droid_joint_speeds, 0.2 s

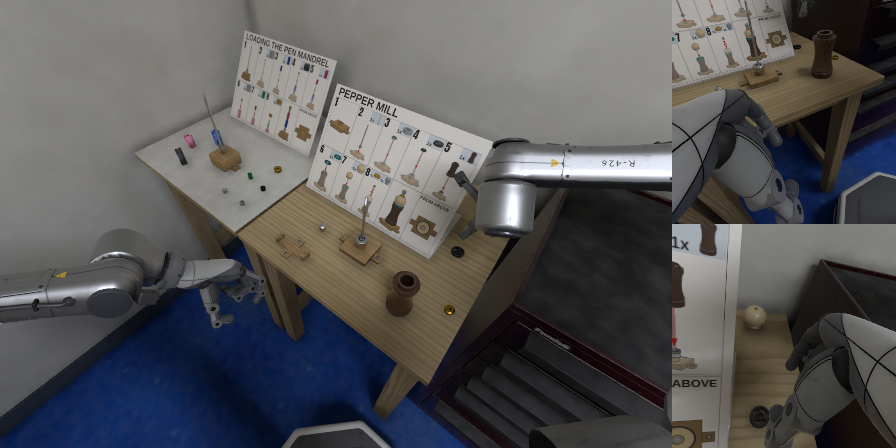R joints 61 78 -75 126 -138 90 -35, 521 -367 110, 31 11 -95, 33 -94 0, 28, tips 15 20 122, 16 81 124, 6 47 80, -11 44 71. L joints 47 74 -78 136 77 -28 21, 400 144 63, -39 -28 -88, -59 81 0, 27, tips 15 -21 122, 17 -81 123, 7 -47 80, -11 -43 71. Torso joints 730. Base. Camera 131 -8 625, 64 -7 -76, -11 -99 0

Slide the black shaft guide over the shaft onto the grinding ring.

[-0.28, -0.18, -0.11, -0.10, -0.39, -0.13, 0.22, 0.73, 0.000, 0.000, 0.000, 0.000, 0.000, 0.000, 0.000, 0.000, 0.000, 0.000, 0.000, 0.000, 0.00, 0.00, 0.00, 0.00, 0.00, 0.00, 0.00, 0.73, 0.000, 0.000, 0.000, 0.000, 0.000, 0.000, 0.000, 0.000, 0.000, 0.000, 0.000, 0.000, 0.000, 0.000, 0.000, 0.00]
